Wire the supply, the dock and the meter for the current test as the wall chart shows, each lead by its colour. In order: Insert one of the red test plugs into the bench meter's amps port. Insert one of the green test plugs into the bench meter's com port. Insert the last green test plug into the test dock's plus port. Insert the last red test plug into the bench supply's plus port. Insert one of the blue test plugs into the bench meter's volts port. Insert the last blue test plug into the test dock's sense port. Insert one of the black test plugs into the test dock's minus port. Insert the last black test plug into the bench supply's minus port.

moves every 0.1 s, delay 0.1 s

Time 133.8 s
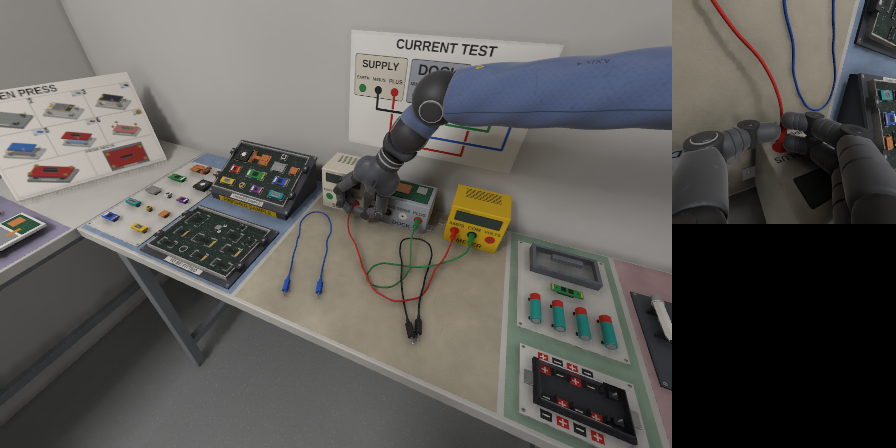C540 R512619409458589520418454534001t500484659i515506662m485510661e628515322

hold
R504499510
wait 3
R502499506
R501499503
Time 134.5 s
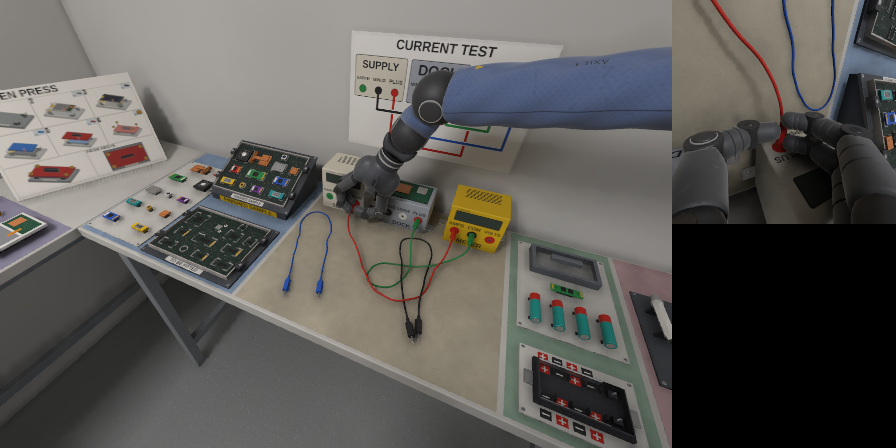C540 R513619410458589520418454534001t500484659i515506661m485510661e628515323

R500499501
R499499499
hold
R499499499
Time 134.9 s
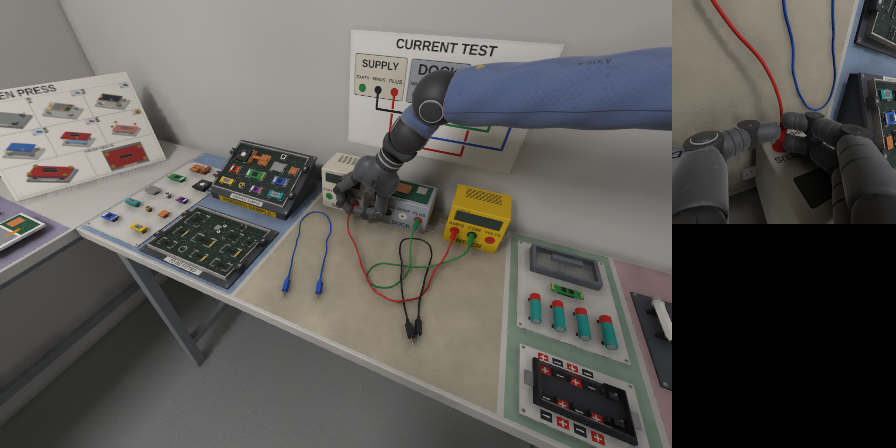C540 R512618408458589521418454534001t500485659i515506661m485510661e628515321

hold
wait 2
Rt500521485i500483488m500482488
Rt500510493i500496494m500494494
Rt500496500i500511498m500508498
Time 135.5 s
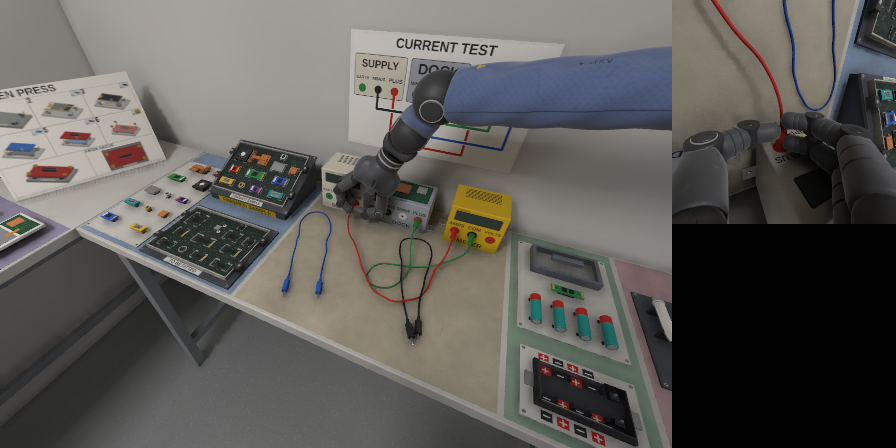C540 R512618408459589521418454534001t500485660i515506661m485510662e628514321

Rt500491501i500515499m500513499
R498499500t500489502i500516500m500513500
Rt500493500i500509501m500508501
Rt500498499m500502500
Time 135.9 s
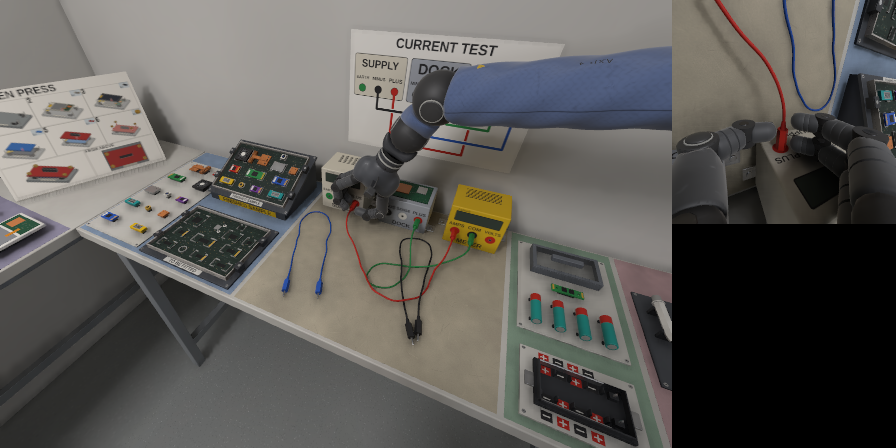C540 R512618408458589520418454534020t500477660i515519660m485520660e628514321

Rt500501499
hold
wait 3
R499496498
R498491496501500499500
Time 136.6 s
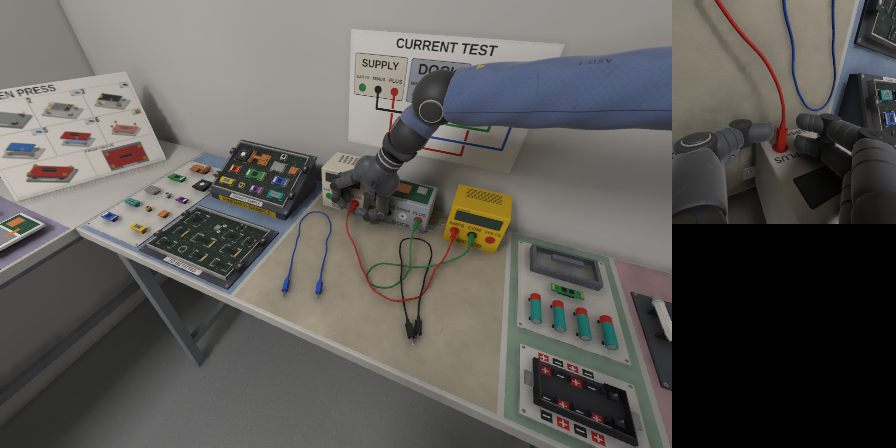C540 R512618408459589520418454534024t500476659i515523660m485523660e628514321

R497484495504497496500
R496480494507493492500e489473497
R494478490512487487500e481460496
R492480485516481481500e474454495
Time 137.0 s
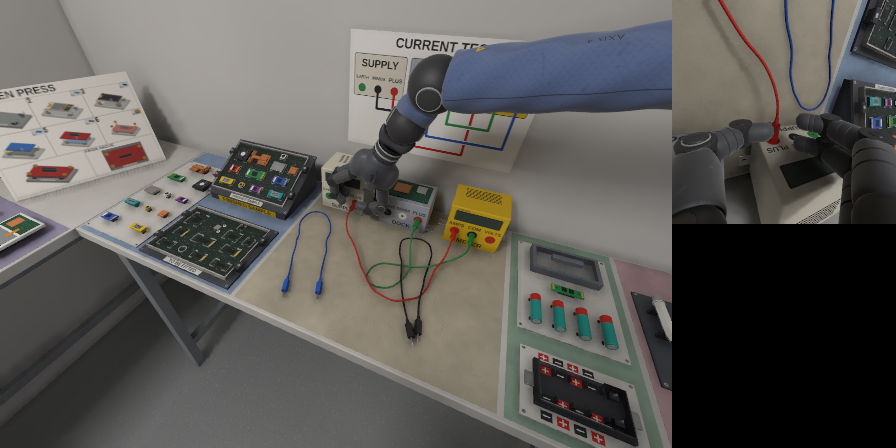C540 R511610405466590527410460520024t500476659i515523660m485523660e624502319

R491486481519476477500e467452495
R491494479520472475500e464455496
R491497479518470476500e466462496
R492499480515469477500e470469496
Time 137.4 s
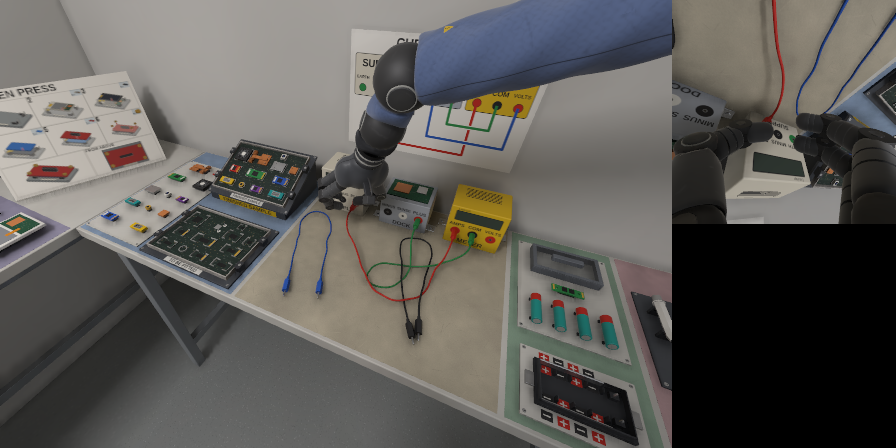C540 R508606398483589543404494474024t500476659i515523660m485523660e610482317

R493500480511469479500e476476495
R492500480507469481500e482480494
R492500479505468483500e485484494
R491499480504467483500e489484493
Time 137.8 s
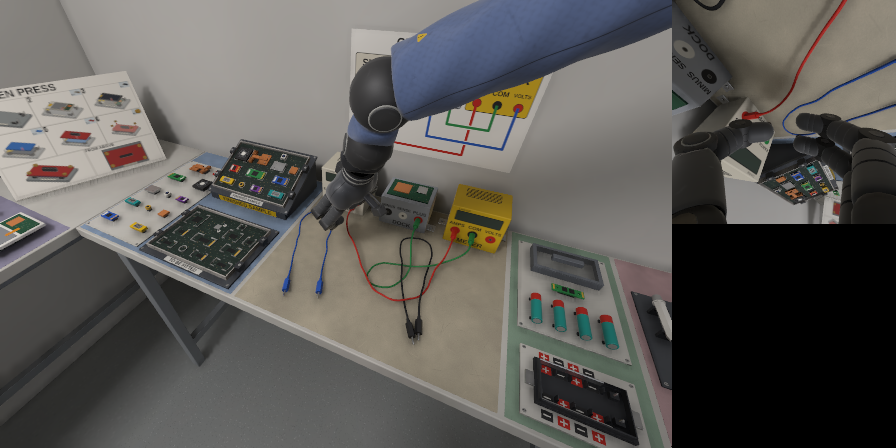C540 R506607389487587548430526434024t500476659i515523660m485523660e601472314

R492499480504467483500e489485493
R492500480504468483500e489485493
R492498480504468484500e489485493
R492499479504468484500e489486493
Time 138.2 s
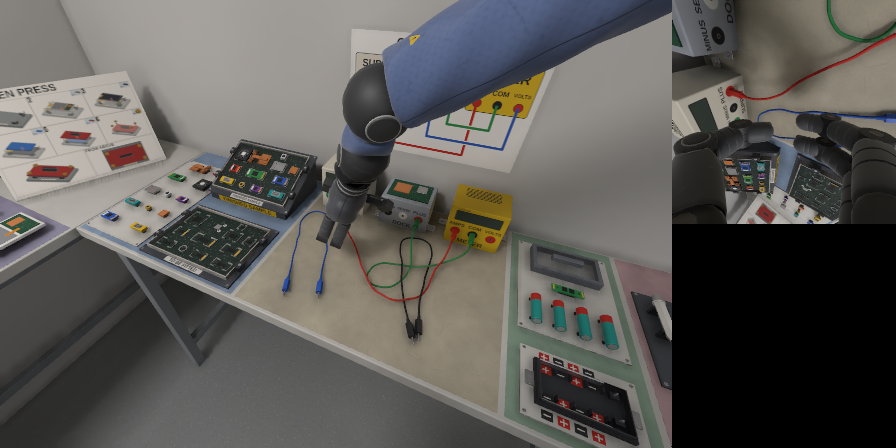C540 R503607382486587547471542414024t500476659i515523660m485523660e596466311

R492499480504467483500e489487493
R492500480504467483500e489488493
R492499480503467484500e490488493
R492499480501467484500e490488493
